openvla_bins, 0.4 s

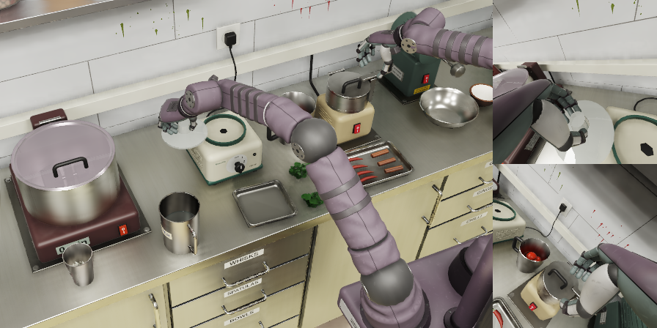R 377 -287 1874, -11 65 76, -67 -61 42, 49, tips 15 10 140, 21 74 141, 4 74 141, -12 74 136, -27 77 121. L -180 -113 1804, 11 45 88, 92 29 -27, 29, tips 15 -21 139, 21 -64 141, 4 -65 141, -12 -58 136, -27 -62 120. Camera 1399, 3 -72 -70

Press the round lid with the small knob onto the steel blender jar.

185 124 115 126 130 126 110 128 128 128 128 128 128 128 128 128 128 128 128 128 128 128 158 116 141 128 121 121 32 128 128 128 128 128 128 128 128 128 128 128 128 128 128 128
